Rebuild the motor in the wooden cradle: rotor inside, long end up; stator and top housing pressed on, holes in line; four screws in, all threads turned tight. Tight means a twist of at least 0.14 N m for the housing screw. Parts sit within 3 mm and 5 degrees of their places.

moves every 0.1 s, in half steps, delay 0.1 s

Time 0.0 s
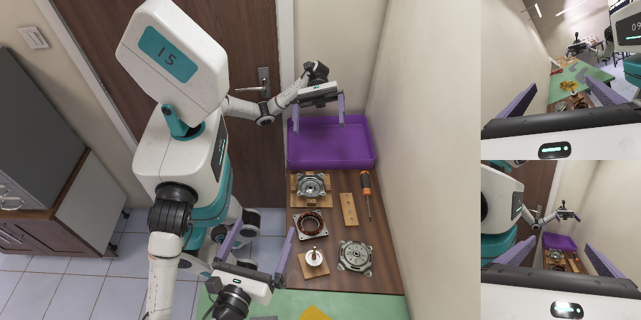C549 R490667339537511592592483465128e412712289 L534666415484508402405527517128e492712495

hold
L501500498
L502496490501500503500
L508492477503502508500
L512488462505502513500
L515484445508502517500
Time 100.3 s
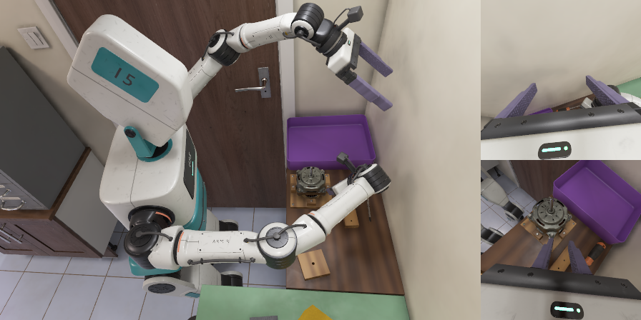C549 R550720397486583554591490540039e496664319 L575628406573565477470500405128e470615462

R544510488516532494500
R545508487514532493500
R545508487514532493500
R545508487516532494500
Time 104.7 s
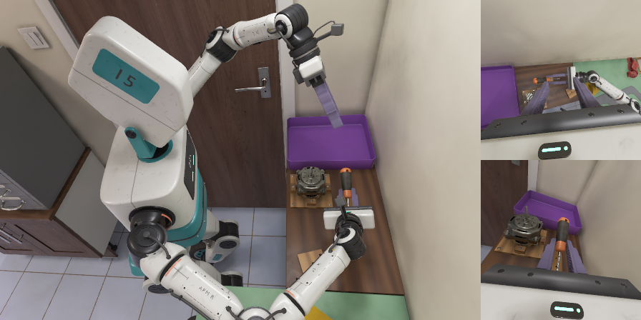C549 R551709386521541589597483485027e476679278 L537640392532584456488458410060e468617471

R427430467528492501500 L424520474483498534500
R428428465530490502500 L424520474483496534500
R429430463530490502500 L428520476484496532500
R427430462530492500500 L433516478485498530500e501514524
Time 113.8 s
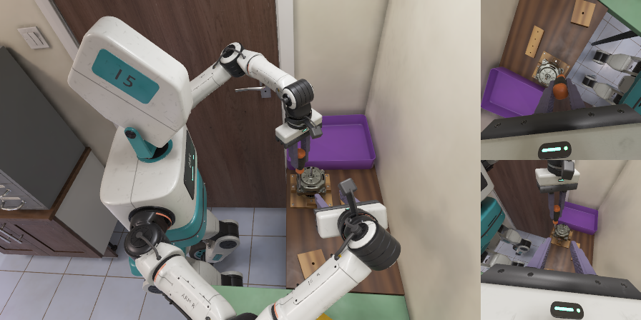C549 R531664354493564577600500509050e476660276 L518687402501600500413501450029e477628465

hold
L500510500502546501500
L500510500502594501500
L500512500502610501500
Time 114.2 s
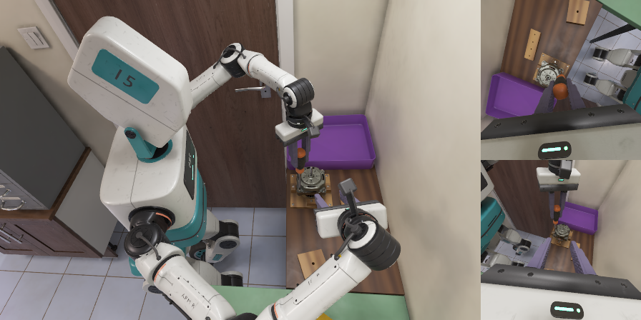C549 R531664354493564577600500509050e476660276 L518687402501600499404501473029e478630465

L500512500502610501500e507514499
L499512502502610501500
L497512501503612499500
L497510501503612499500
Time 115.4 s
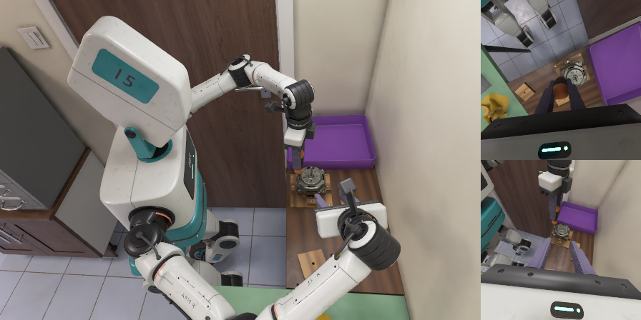C549 R531664354493564577600500508050e476659276 L517687402499600500541500591029e481638465

hold
hold
L504502500502496501500
L502494501501486498500
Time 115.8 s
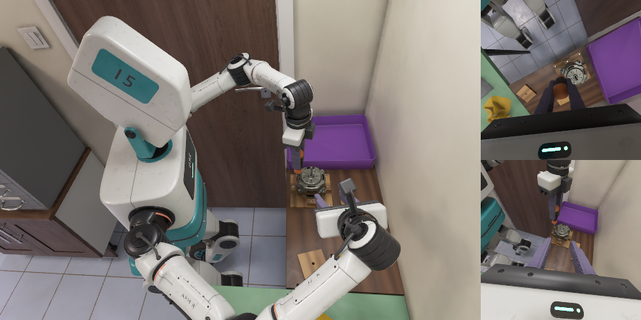C549 R531664354493564577600500509050e476660276 L517687402500600500541500591029e481637464

L502492501501450498500
L502494501500412500500
L503498499500394500500
L504498500500390500500
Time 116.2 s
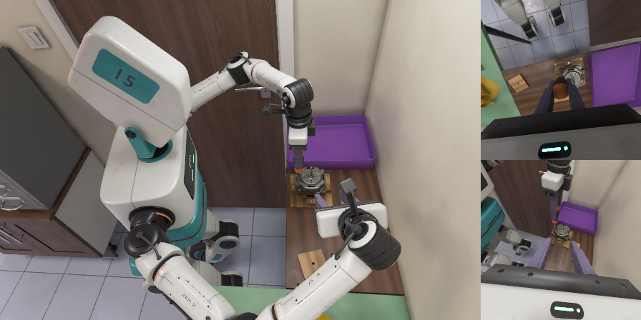C549 R531664354493564577600500509050e476660276 L518686402500600501495499600029e480635464

L503498503498390499500
L501500503498390499500
L501500503500390500500
L501500503500390500500e491480501
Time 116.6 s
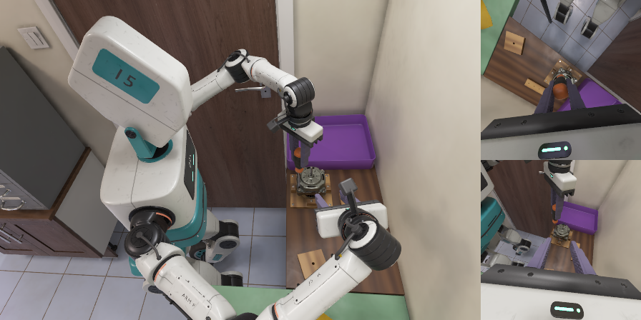C549 R531664354493564577600500509050e476660276 L518686402500600500422500563029e479633465

L500500500500392500500
L499498502500392500500
L497498503499390497500
L497500501501390498500
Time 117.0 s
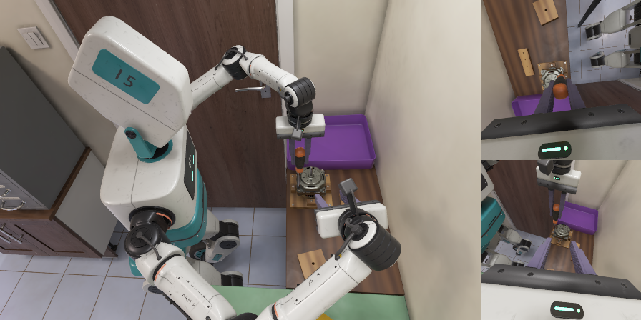C549 R531664354493564577600500509050e476660276 L518686403500600500401500485029e477629465

L500500500500390500500e490478498
L498498499500390500500
L497500503498390499500
L500500500500390500500
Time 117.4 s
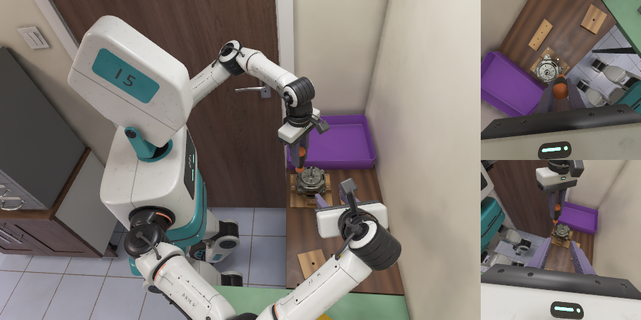C549 R531664354493564577600500509050e476659276 L518686403500600501445501416029e475624465

L498498499500390500500
L494498498501392498500e484474491
L497500497501392498500
L499500497500390500500
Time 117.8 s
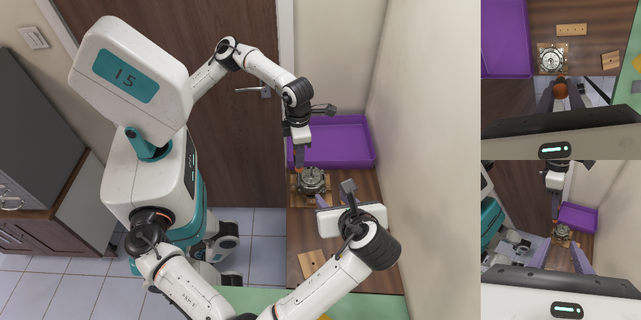C549 R531664354493564577600500509050e476660276 L517686403501600501525500403029e472619462

L501500498500390500500
L501498498500396500500e483474488
L498498499498420499500
L501500498500450500500
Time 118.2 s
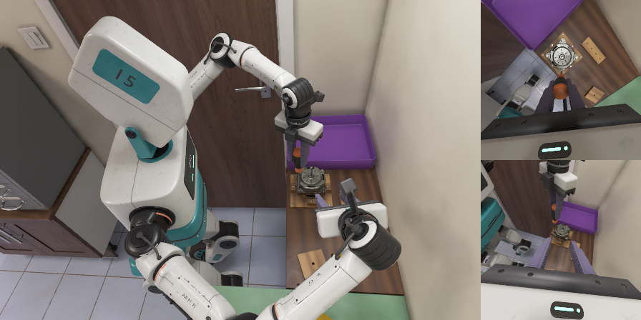C549 R531664354493564577600500509050e476659276 L517686402500600500587500450029e470615460

L500500500500476500500
hold
hold
hold
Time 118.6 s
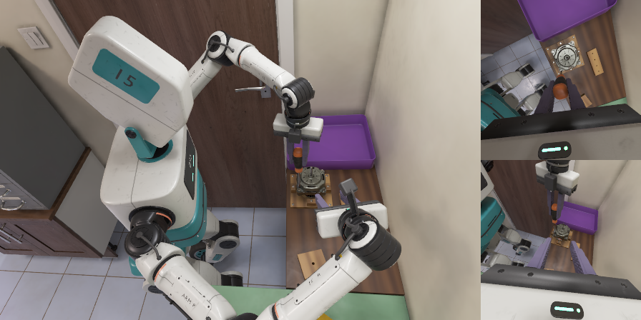C549 R531664354493564577600500509050e476660276 L517686402500600500594500465029e469614460

L500502500
L500506500
L499510502
L501512503499508502500
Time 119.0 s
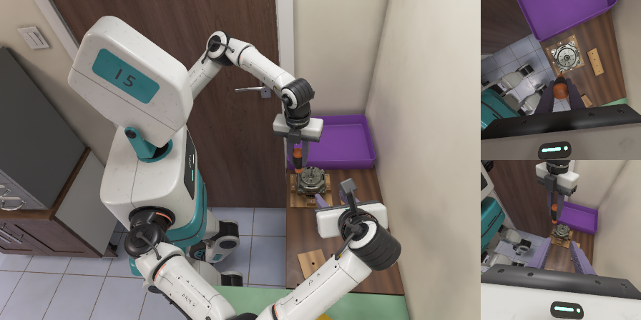C549 R531664354493564577600500509050e476659276 L517687402500600500594500465029e469614460

L502508501499546502500
L502506501502586501500
L499506502501606498500
L503506503500610500500
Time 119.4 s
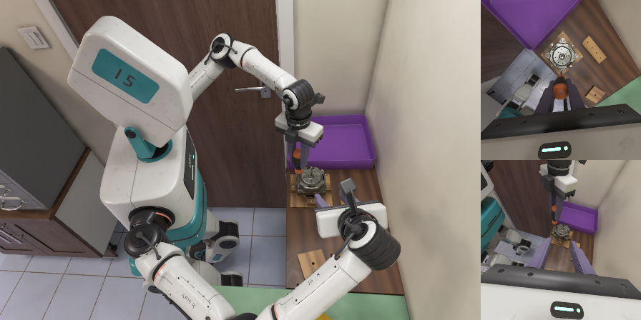C549 R531664354493564577600500509050e476659276 L517688402500600500562500421029e472618462

L503506503500612500500
L504508502500612500500e511522509
L504508502500610500500e509520508
L504506502500610500500e510522507
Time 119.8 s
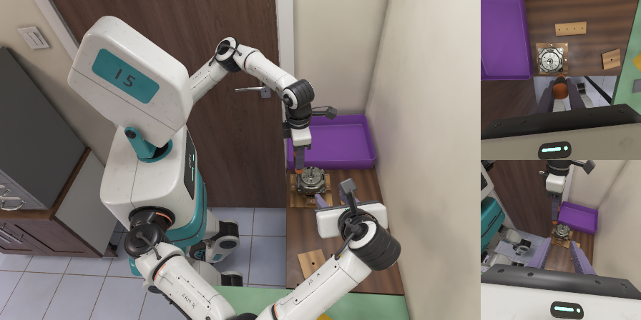C549 R531664354493564577600500509050e476659276 L518688403500600500483500401029e475623464

L503506499500612500500
L503506499500612500500
L503506499500610500500
L504506502497610501500
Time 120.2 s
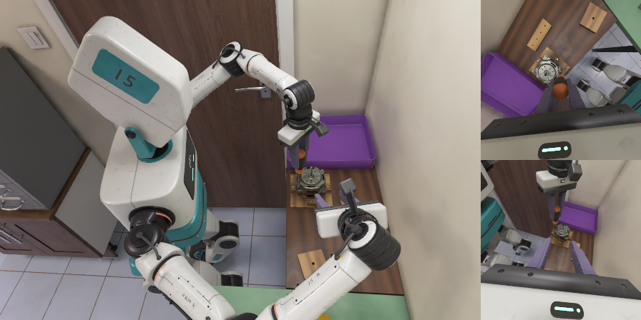C549 R531664354493564577600500509050e476660276 L518688402500600501415500447029e477628464

L504506500499610502500
L501506498500610500500e508516501
L501506498500612500500
L501506498500612500500
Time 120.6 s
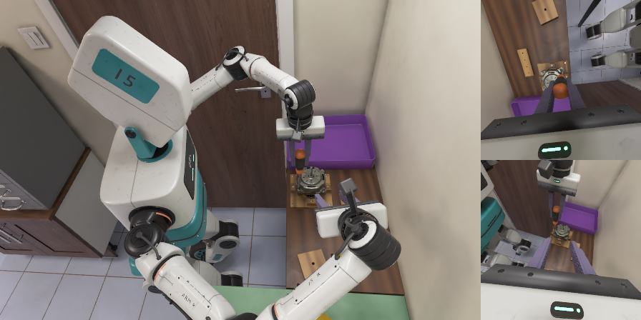C549 R531664354493564577600500509050e476659276 L519688402500600500404500528029e479632465

L498506499500610500500
L498506499500610500500
L502506501499612502500e505514498
L503506499501612503500
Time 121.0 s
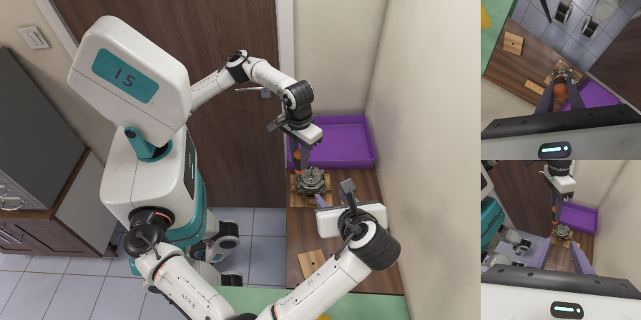C549 R531664354493564577600500508050e476660276 L519688402500600499456501590029e480635465

L499506497502610501500
L496506500501602498500
L499506502500564500500
L500506500502524501500
